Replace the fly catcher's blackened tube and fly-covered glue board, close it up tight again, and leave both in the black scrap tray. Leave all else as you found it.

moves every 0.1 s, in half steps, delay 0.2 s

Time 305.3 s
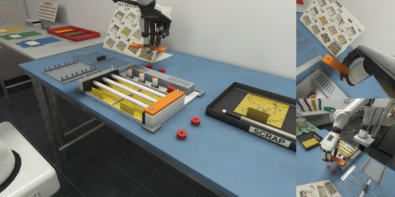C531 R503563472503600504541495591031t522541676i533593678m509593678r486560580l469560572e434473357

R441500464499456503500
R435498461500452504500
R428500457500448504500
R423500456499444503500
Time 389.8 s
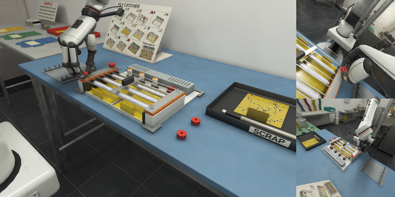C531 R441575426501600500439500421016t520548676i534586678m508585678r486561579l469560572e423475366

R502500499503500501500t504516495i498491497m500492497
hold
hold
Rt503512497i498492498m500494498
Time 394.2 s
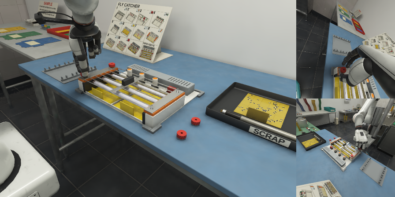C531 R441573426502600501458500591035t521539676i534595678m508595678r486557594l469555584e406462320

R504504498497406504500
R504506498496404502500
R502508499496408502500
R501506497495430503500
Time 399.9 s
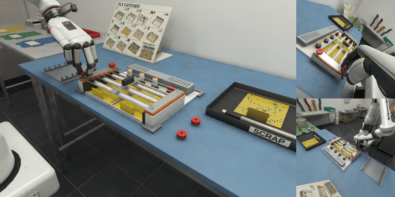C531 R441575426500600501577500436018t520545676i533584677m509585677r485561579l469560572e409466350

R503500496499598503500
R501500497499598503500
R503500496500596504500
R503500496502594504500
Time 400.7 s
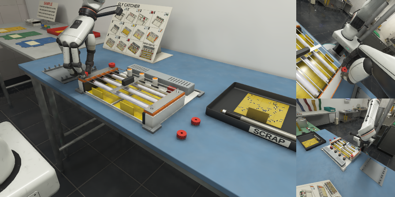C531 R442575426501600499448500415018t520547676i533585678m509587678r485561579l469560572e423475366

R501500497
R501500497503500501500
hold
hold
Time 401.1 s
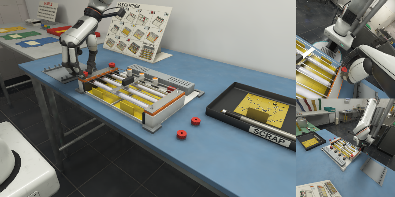C531 R442575426500600500436500424018t521547676i534586678m509587678r485561579l469560572e424474365

R501498497500500500500
hold
hold
hold
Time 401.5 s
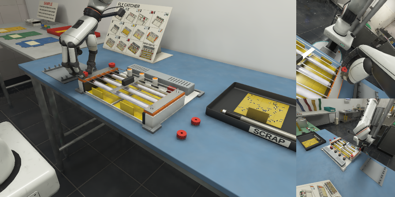C531 R442575426501600499435500424018t521547676i534586678m509587678r485561579l469560572e424474365

Rt503510498i499496499m500496499
R501500497501498502500t501503500i500499500m500499500
Rt500499500i500501500m500501500
R501500497501498502500t500499500i500501500m500501500
R501498497501482502500t500498500i500502500m500502500
R499498498501460502500t500498500i500503500m500503500r501500500l499500500
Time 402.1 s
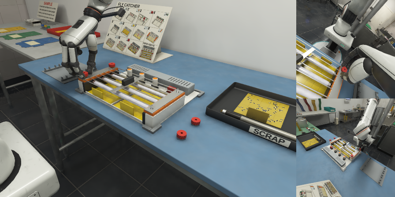C531 R442575426501600499436500423020t520546677i534587678m509588678r485561579l469560572e424474365

R499496498501434502500t501494500i500506500m500506500r501499502l499499502
R499494498501412502500t501494500i500506500m500507500r501498506l500498505
R497492499500402500500m500504500r500498505l501497508
R497494499499400498500m500501500r499498509l501499504
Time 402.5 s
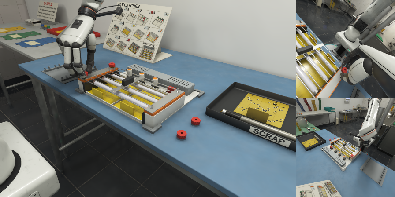C531 R442575426499600501469500405030t521541677i534592678m509593678r486560580l468559573e422474366

R497496499499400498500m500499500l502497505
R496496497498398501500r500499506l502498504
R496496497500400500500
R498498496500400500500r500500503l501500502
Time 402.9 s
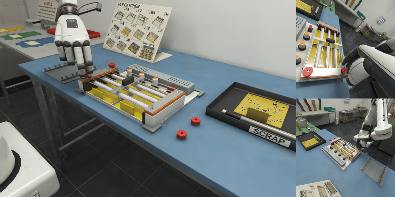C531 R442574426499600500543501410035t521539677i534595678m509595678r486557590l469555581e413470361

R498498496500400500500l500501502
R498498496500400500500
R497498495502400499500
R497498495503400501500
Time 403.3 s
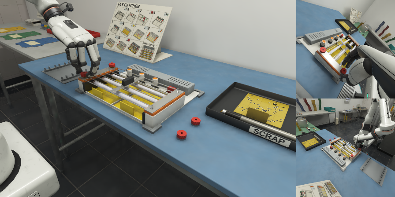C531 R442574426499600499594500465035t521539677i534595678m509595678r486557594l470555584e408464344

R497498495501400502500
R500498496501406502500
R500498496503418501500
R500498496504428503500
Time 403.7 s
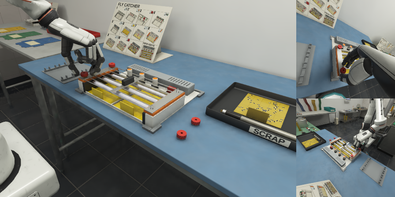C531 R441574426500600498592501538035t521539677i534595678m509595678r486557594l470556584e408462321

R500498496504442503500
R501498497504452503500
R501498497504460503500
R502498499503468501500
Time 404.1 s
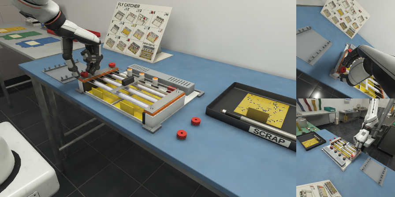C531 R441574425500600498562501579035t521539677i534595678m509595678r486557594l470556584e405463308

R502498499503472501500
R502498499501474502500
R502498499502474504500
R500498500502474504500
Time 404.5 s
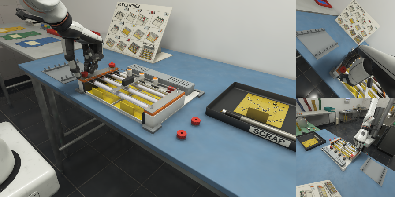C531 R441574425501600499540501592035t521539677i534595678m509595678r486557594l470556584e402463306

R502498499501474502500
R502498499501472502500
R502500499501470502500
R500500500501466502500
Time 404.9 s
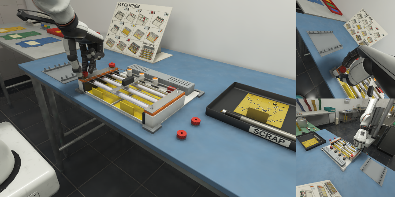C531 R442574425501600499520501598035t521539677i534595678m509595678r486557594l470556584e401463308

R500498500501462502500
R502498499501456502500
R502500499501448502500
R502500499499440503500
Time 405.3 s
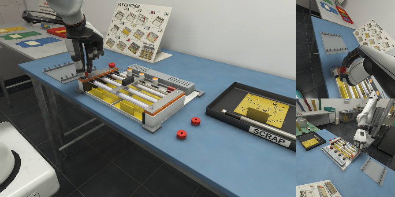C531 R441574425501600500493500600035t521539677i534595678m509595678r486557594l470556584e402463313

R502500499499430503500
R502500499499420503500
R502502499499412503500
R502504499497404504500
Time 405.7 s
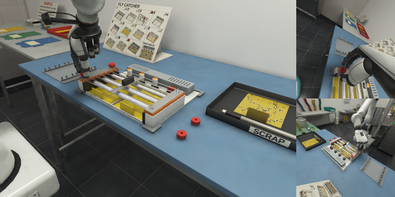C531 R442574426502600501447500585035t521539677i534595678m509595678r486557594l470556584e408462324

R504506498496404502500
R504506498496408502500
R501506497495426503500
R502504499494452501500
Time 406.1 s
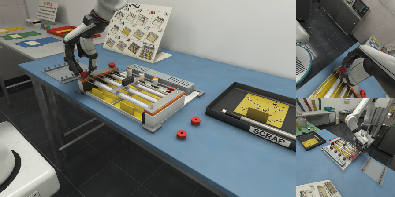C531 R442574426501600503404500529035t521539677i534595678m509595678r486557594l470556584e421465341

R501502497496474500500
hold
hold
hold
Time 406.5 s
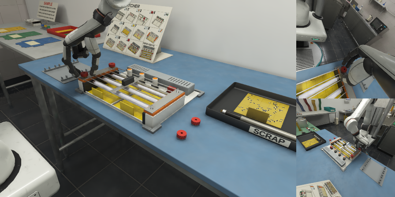C531 R442575426500600501400500497035t521539677i534595678m509595678r486557594l470556584e426468351

Rt500504500i500496500m500496500
Rt500509500i500491500m500490500
Rt500503500i500499500m500499500
Ri500499500m500499500
Rt500503500i500495500m500499500
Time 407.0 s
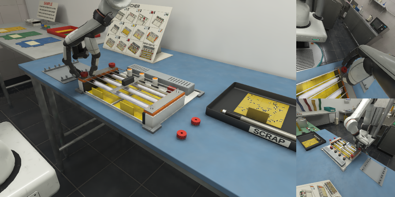C531 R442575426500600501400500497027t521543677i534590678m509590678r486557594l470556584e426469352

Rt500504499i500497499m500497499r500500499
Rt501510497i499495498m500495498r500501496l501500497
Rt501512497i499495498m500494498r500500496l501501496
R499498498500506500500t501508498i499496499m500496499r500500496
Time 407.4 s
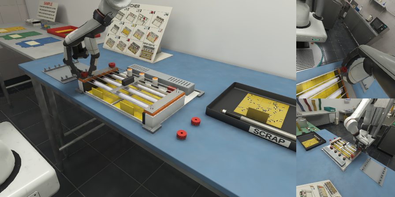C531 R442575426500600500400500497021t521545677i534587678m509588678r486557594l470556584e426469352

R499498498500520500500i499496499r500500496l501501496
R499498498500542500500r500500496
R498498496500566500500t500508498r500501496l500501497
R498498496502584499500t501510497i499495498m500496498r500501496l500501497
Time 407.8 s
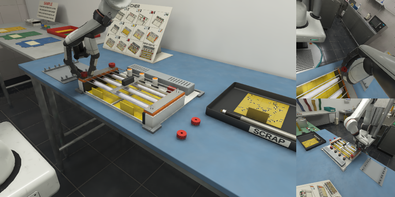C531 R442575426500600500400500504019t522547676i534587678m509587677r486557588l470557580e425468351

R498498496504590498500t502512497i499494499m500495498r500501496l500501497
R498498496504590498500t502513496r500501496l500501497
R499498498504584498500l500501497
R499498498503576496500i499494498r499502498
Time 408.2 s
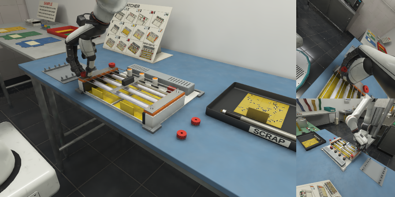C531 R442575426500600499418500558019t521547676i534587677m509586677r486558583l470558575e418464337

R499498498503568496500r499502498
R499498498503562496500
R501498497503554496500
R501498497501548497500
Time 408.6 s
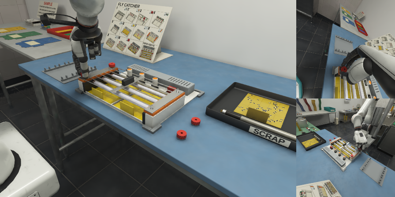C531 R441575426499600499465501594018t522547676i534587678m509586677r486560580l469559573e408462322

R502500499501540497500
R502500499501534497500
R501498497501530497500
R502498499501528497500
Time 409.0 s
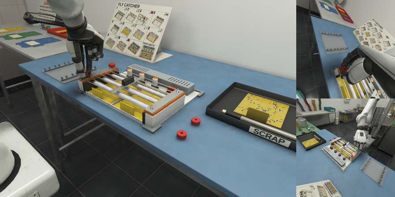C531 R441575425499600499501501600018t522547676i534587678m509586677r486560580l469559572e402462313

R502500499499526498500t500512497r500501499
R502500499499524498500
R502498499499522498500
R502498499500522500500
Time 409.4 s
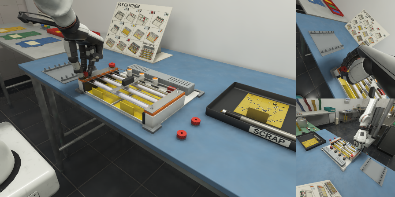C531 R441575425500600500523500597018t522547676i534587678m509586677r486560580l469559572e402463309

R502500499500522500500
R502500499499522498500
R502500499499524498500
R502500499500526500500
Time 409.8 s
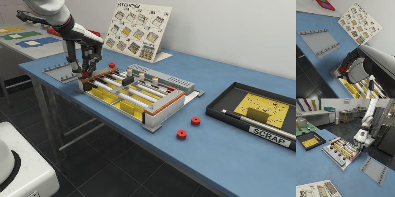C531 R441575425500600500539500592018t522547676i534587678m509586677r486561579l469559572e402463307

R504500498500530500500
R504500498499534498500
R502498499499540498500
R504498500499552498500
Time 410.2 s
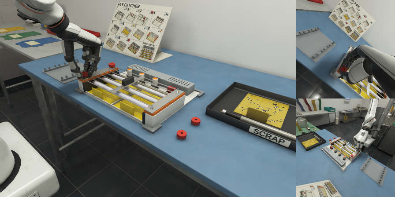C531 R441575426499600500557500582018t522547676i534587678m509586677r486561579l469559572e404463307

R504498500499564498500
R504498500499578498500
R504498500499588498500t499513496
R504498500497592499500
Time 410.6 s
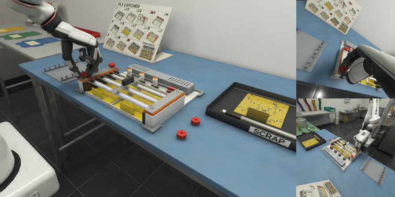C531 R441575426500600500584500555018t522547676i534587678m509586677r486561579l469559572e407462312

R504498500497596499500
R504498500497598499500i499496499m500498499
R504498500496598502500t501516495i499497499
R504500500496596502500
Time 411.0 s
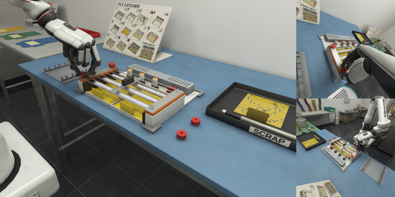C531 R441575426500600501599500489019t521545677i534585677m509585677r486561579l469559572e408462333

R504500498498598501500
R504498498499598503500t503516496
R504498498499600503500i500497499
R504498498499600503500t504515496
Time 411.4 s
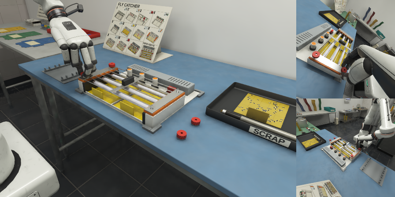C531 R441575426501600501566500425019t519545676i533585677m509585677r486561579l469559572e410467354

R504498498499598503500
R503498496502596504500
R503498496502594504500
R503498496502584504500
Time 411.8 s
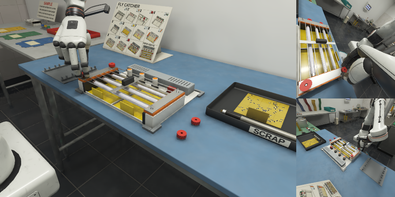C531 R441575426501600500497500400019t519546676i534586677m509586677r486561579l469559572e417473366

R503498496502560504500
R503498496504534503500
R501498497503516501500
Rt505514496m499495498
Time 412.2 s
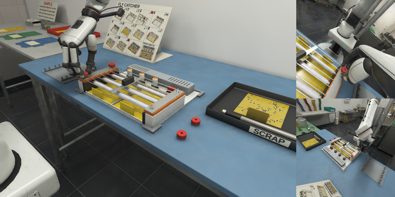C531 R442575426501600499441499419019t519546676i534586677m509587677r486561579l469559572e424475366

hold
hold
Rt503509498i499497499m500497499
R501498497503498501500t500502500i500499500m500499500
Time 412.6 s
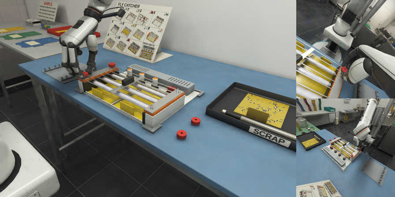C531 R442575426501600499435500424019t520547676i534587678m508586677r486561579l469559572e424474365

Rt499499500i500501500m500501500
R501498497501496502500t500499500i500501500m500502500
R501498497501482502500t500498500i500502500m500503500
R501496497501462502500t500498500i500503500m500503500
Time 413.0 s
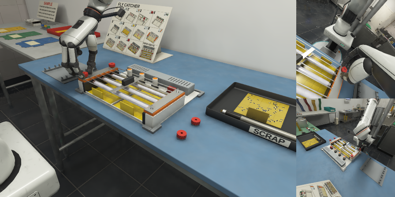C531 R442575426501600500435500424021t520545677i534587678m508587677r486561579l469559572e424474365

R499494498501436502500t500494500i500505500m501506500r500499502l500499502
R500494500500412500500t501495500i500505500r500495505l501496504
R497494499500402500500m500503501r500497508l501497507
R496494497499400498500r500499505l501499504
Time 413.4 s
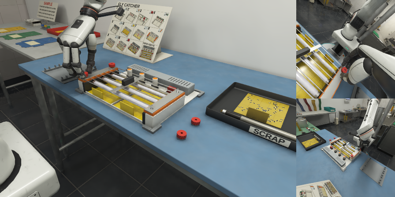C531 R442575426499600501460500408028t520542676i534591678m509591677r486561580l469559573e422474366

R499494498499400498500t501499500r500500503l501500503
R499496498499400498500r500500503l500500502
R498498496500402500500l500500502
R498498496500400500500r500500503l500500502
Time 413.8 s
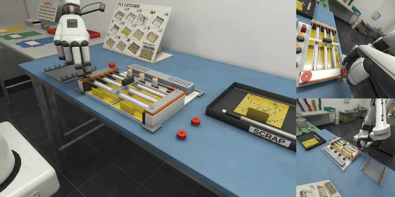C531 R442574426499600500534501406034t521539676i534594678m509595678r486557587l470556579e413471361

R498498496500400500500r500500503l501500502
R498498496500402500500r500500503l501500502
R498498496502400499500r500500503l501500503
R498496496503400501500
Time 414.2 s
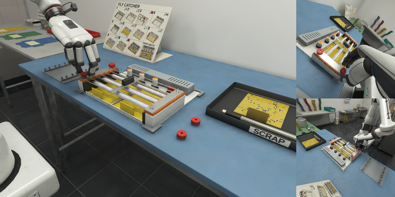C531 R442574426499600499589500454035t521538676i534594678m509595678r486557591l469556582e408464344

R500498496501400502500
R500498496503404501500
R500498496503416501500
R500498496504430503500
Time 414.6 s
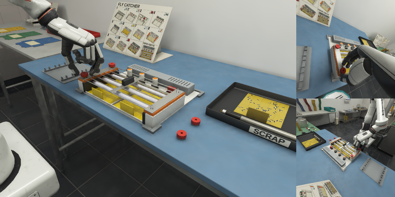C531 R441574426500600498596501529035t521538676i534594678m509595678r486557594l470555585e408462321

R501498497504442503500
R501498497503452501500
R501496497503460501500
R501498497504466503500
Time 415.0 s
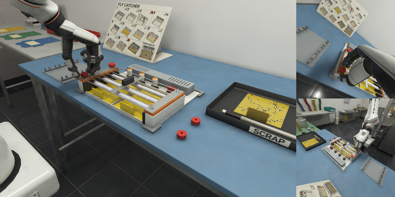C531 R441574425500600498566502575035t521538676i534594678m509595678r486557594l470556585e405463308

R502498499504470503500
R503498501503474501500
R503498501503476501500
R502498499501474502500
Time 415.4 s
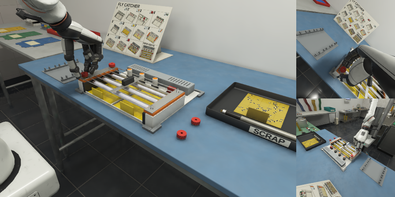C531 R441574425501600499543501591035t521538676i534594678m509595678r486557594l470556585e402463306

R502498499501474502500
R500498500501474502500
R500500500501470502500
R501500497501468502500
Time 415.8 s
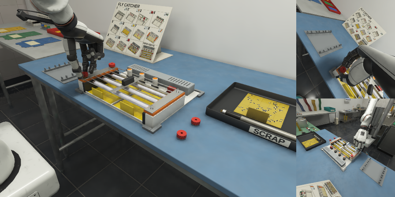C531 R442574425501600499524500597035t521538676i534594678m509595678r486557594l470556585e401463308

R502498499501462502500
R502498499501456502500
R502498499499450503500
R502500499499442503500
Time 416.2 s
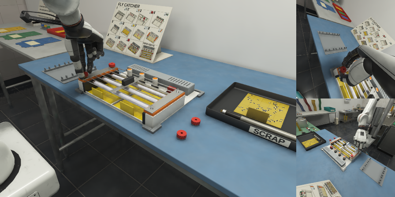C531 R441574425501600500498500600035t521538676i534594678m509595678r486557594l470556585e402463312

R502500499499432503500
R502500499499424503500
R502502499497416504500
R502506499497406504500
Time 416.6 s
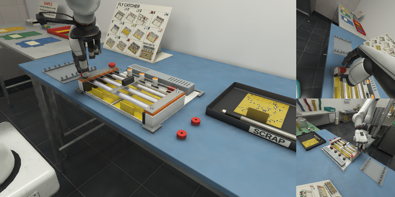C531 R441574426502600501455500589035t521538676i534594678m509595678r486557594l470556585e408462323

R504506500497404504500
R504506498496412502500
R502506499496432502500
R502504499494454501500
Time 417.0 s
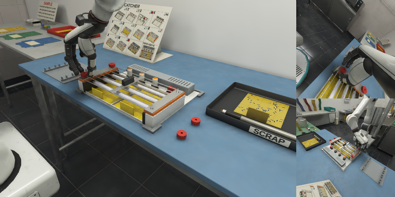C531 R442574426501600502409500541035t521538676i534594678m509595678r486557594l470556585e420464340

R501502497496476500500
hold
hold
hold
